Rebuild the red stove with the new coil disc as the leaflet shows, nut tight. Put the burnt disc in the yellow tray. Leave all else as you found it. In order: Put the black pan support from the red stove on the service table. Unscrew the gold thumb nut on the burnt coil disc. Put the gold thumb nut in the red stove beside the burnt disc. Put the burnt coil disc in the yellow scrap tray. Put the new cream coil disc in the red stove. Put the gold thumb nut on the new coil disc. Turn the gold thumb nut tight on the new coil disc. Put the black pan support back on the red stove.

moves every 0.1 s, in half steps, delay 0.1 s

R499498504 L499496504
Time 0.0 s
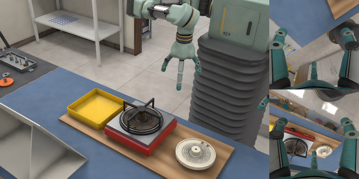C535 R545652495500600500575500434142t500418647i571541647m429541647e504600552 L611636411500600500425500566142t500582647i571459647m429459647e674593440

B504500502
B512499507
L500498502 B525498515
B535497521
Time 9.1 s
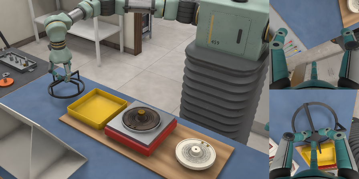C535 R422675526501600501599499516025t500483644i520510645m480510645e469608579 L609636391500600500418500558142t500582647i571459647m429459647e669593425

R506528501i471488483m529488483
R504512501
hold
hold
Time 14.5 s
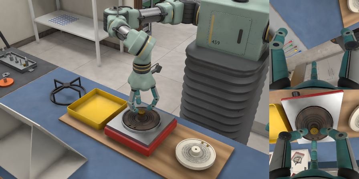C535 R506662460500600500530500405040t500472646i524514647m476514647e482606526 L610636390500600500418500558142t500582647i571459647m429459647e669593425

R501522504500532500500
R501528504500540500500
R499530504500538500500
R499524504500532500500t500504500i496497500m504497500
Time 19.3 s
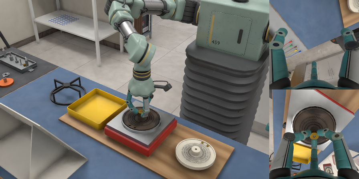C535 R506668460500600500437500422019t500483645i516508646m485509645e486591526 L610636390500600500418500558142t500582647i571459647m429459647e669593425

R501496504500460500500t500506498i490495496m509496496
Rt500499500i499500500m501500500
R499496504500518500500t500498500i501501500m499501500
R499498504500574500500t500497500i502501500m498501500
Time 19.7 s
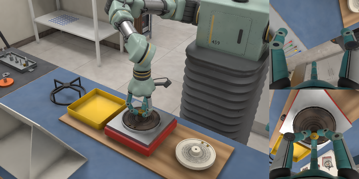C535 R506668460500600500457500410020t500482645i516508646m485509646e486590526 L610636390500600500418500558142t500582647i571459647m429459647e669593425

R499498504500604500500t500497499i503501499m497502499
R499498504500598500500t500495500i504503499m495503499
R499498504500574500500t500495501i505504500m495503500
R500498502500558500500i503503501m496502501
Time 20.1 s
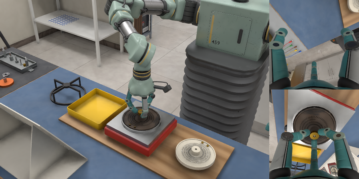C535 R506668460500600501423501436028t500478645i519510646m482511645e486591526 L610636390500600500418500558142t500582647i571459647m429459647e669593425

R502498502500554500500t500498501
R502498502500552500500
R501498504500570500500t500499500
R499498504500600502500m499500500
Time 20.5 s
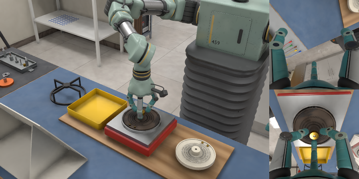C535 R506668460500600501406501465036t500475646i523513647m478513646e485592526 L610636390500600500418500558142t500582647i571459647m429459647e669593425

R499496504500632502500
R499496504500650502500
R499496504500656500500
R501498504498658500500
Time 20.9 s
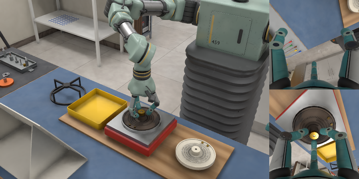C535 R506668460500600501404500528037t500474646i523513647m477513646e485593526 L610636390500600500418500558142t500582647i571459647m429459647e669593425

R500498502500658500500
R500498502500658502500
R500498502500658500500
R502498502500658502500
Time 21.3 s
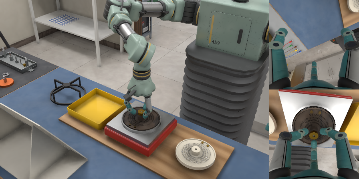C535 R506668460501600500462500592037t500474646i523513647m477513646e484596526 L610636390500600500418500558142t500582647i571459647m429459647e669593425

R501498504500658500500
R501498504500658500500
R499498504500658500500
R499498504500658500500
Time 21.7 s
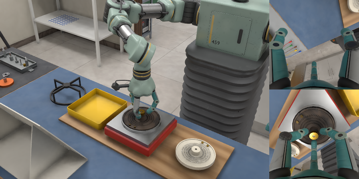C535 R506668460500600500548500587037t500474646i523513647m477513646e483599527 L610636390500600500418500558142t500582647i571459647m429459647e669593425

R499498504500658500500
R502496502500658500500
R502498502502658500500
R502498502502658500500
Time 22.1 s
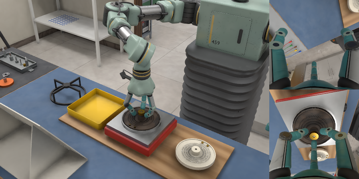C535 R506668460500600500599500517037t500474646i523513647m477513646e482602527 L610636390500600500418500558142t500582647i571459647m429459647e669593425

R500498502500658500500
R499498504500656502500
R499498504500656502500t500508500i496497500m507496500
R501498504500658500500t500510500m509495500
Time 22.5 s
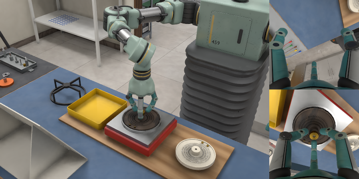C535 R506668460500600500575500433037t500474646i523513647m477513646e482606527 L610636390500600500418500558142t500582647i571459647m429459647e669593425

R502498502500632500500t500504500i495497500m504498500
R500498502500584500500t500504500i495498500m504498500
Rt500500501i495498500m500500499
Rt500506498i494497497m508495497
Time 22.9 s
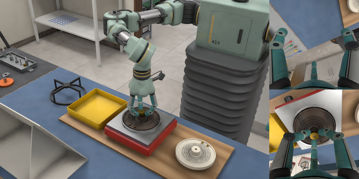C535 R506668460500600500507500400024t500481646i518510647m483510647e482611526 L610636390500600500418500558142t500582647i571459647m429459647e669593425

Rt500510495i489494493m513492493
Rt500511494i488493492m514492493
R501498504500492500500t500510495
R501496504500454500500
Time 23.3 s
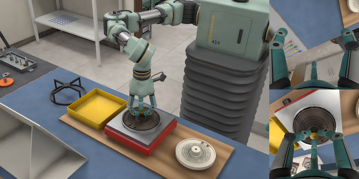C535 R506668460500600500503500400020t500483646i516509646m485509646e482611526 L610636390500600500418500558142t500582647i571459647m429459647e669593425

R501496504500408500500i488494494m512492493
R501496504498372498500t500510495i488493494m513492493
R501496504498358498500m514492493
R499496504500354498500t500512494i487490492m516492491
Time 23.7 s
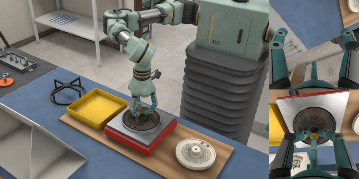C535 R506668460500600500541501409019t500483646i515510645m484508646e482609526 L610637390500600500418500558142t500582647i571459647m429459647e669593425

R499496504500354500500t500513494i485489492m518491490
R501496504500354500500i485489491m519491489
R501496504500354500500
R501496504500352500500i486489491m519491490
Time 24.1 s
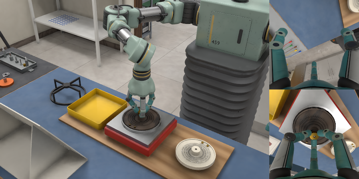C535 R506668460500600500595500469019t500483646i515509646m484508646e482604527 L610636390500600500418500558142t500582647i571459647m429459647e669593425

R501496504500352500500
R501496504500352500500
R501496504500354498500
R499496504500354498500
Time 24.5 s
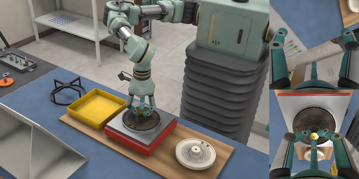C535 R506668460500600500592500540019t500483646i515509645m485508646e483600526 L610636390500600500418500558142t500582647i571459647m429459647e669593425

R499496504500354498500
R499496504498352500500t500514493
R499496506498352500500
R499496504498352500500
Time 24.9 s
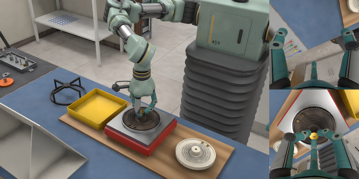C535 R506668460500600501532499595019t500483646i515508645m485508646e484597526 L610636390500600500418500558142t500582647i571459647m429459647e669593425

R499496504500352500500
R499496504500354500500
R499496504500354500500
R499496504500354500500
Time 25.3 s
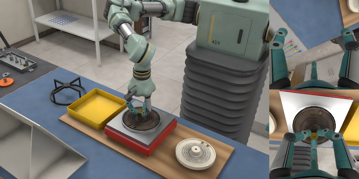C535 R506668460500600500442500582019t500483646i515508646m485508646e484595526 L610636390500600500418500558142t500582647i571459647m429459647e669593425

R499496504500352500500
R499496504500352500500
R499496504498352500500
R499496504498352500500
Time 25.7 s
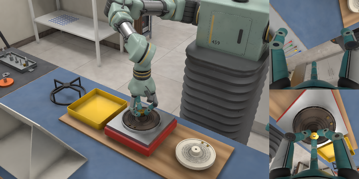C535 R506668460500600501401500512019t500483646i516508646m485508646e485592526 L610636390500600500418500558142t500582647i571459647m429459647e669593425

R499496504500354498500
R499496504500354500500
R499496504500362500500t500511495i488493494m513493493
R501494504500400500500t500504498i496498498m504497498
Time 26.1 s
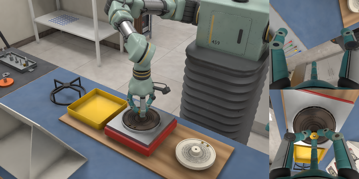C535 R506668460500600500424501435019t500483646i516508646m486509646e486591526 L610636390500600500418500558142t500582647i571459647m429459647e669593425

R501496504500454500500t500499500i501500500m499500500
R501496504500532500500t500498500i502501500m498501500
R499496504500594500500t500496500i503501500m498502500
R499498504500636500500t500496500i503501500m497502500
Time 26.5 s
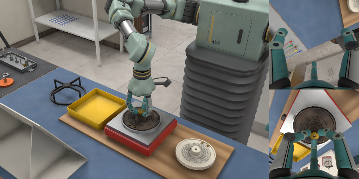C535 R506667460500600500454500411023t500481646i518510646m484510646e486590526 L610636390500600500418500558142t500582647i571459647m429459647e669593425

R500498502500652500500t500494500i505503500m494503500
R500500502500656500500t500495500i503503500
R500498502500658500500
R499498504500658500500
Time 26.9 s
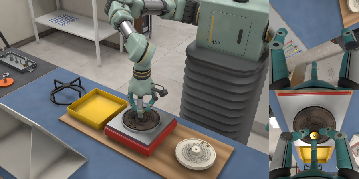C535 R506667460500600500404500471033t500475646i522512646m479512646e485591526 L610636390500600500418500558142t500582647i571459647m429459647e669593425

R501498504500658500500
R501498504500658502500
R502498502500658502500
R500496502500658502500
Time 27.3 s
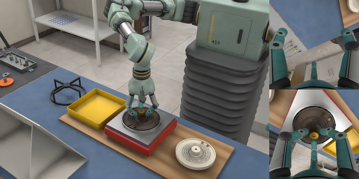C535 R506668460501600500412500547036t500474646i522513646m477513646e485594526 L610636390500600500418500558142t500582647i571459647m429459647e669593425

R499498504500658500500
R499498504500658500500
R499498504500658500500
R502498502500658500500
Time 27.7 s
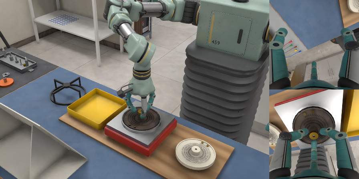C535 R506668460500600500493500600036t500474646i522513646m477513646e484596526 L610636390500600500418500558142t500582647i571459647m429459647e669593425

R502498502500658500500
R502498502500658500500
R499498504500658500500
R499498504500658500500
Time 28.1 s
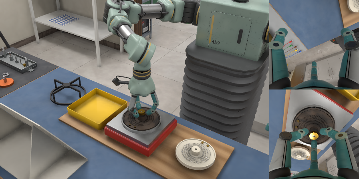C535 R506668460500600500566500575036t500474646i522513646m477513646e483599527 L610636390500600500418500558142t500582647i571459647m429459647e669593425

R499498504500658500500
R499498504502658500500
R502498502502658500500
R502498502502658500500
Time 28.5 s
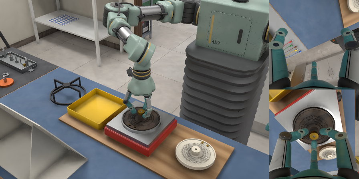C535 R506668460501600500599499485036t500474646i522513646m477513646e482603527 L610636390500600500418500558142t500582647i571459647m429459647e669593425

R502498502500658502500t500503500i497498500m503498500
R499498504500658502500t500507500i494496500m506496500
R499498504500648500500t500503499i495497498m505497498
R499498504500608500500t500501500i498499500m502499500
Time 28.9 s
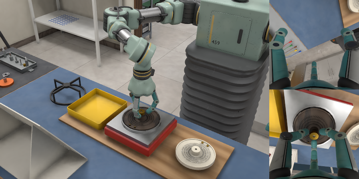C535 R506668460500600500550500413031t500477646i520512646m479512646e482607527 L610636390500600500418500558142t500582647i571459647m429459647e669593425

Rt500503501i497498501m503498501
Rt500503501i498499501m502499501
R502496502500504500500t500504500i497498500m504498500
Rt500502499i496498498m504498498
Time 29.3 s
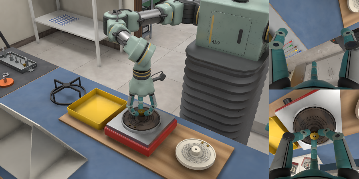C535 R506668460500600500505500400024t500480647i517510647m483510647e482610526 L610636390500600500418500558142t500582647i571459647m429459647e669593425

Rt500507496i489494494m511494494
R499498504498474500500t500509495i486492492m514492492
R499498504498430500500t500509496
R499496504498388500500
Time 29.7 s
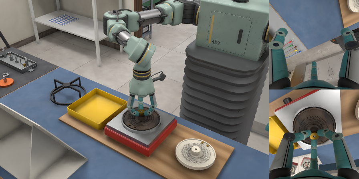C535 R506668460500600500510500401019t500483645i516509646m484508646e482610526 L610637390500600500418500558142t500582647i571459647m429459647e669593425

R499496504500364500500i487492493m514493493
R501496504500356500500t500509495i486491492m515493492
R501496504500354500500t500511495i484490491m517492491
R499496504500352500500t500512494i484489490m518492490
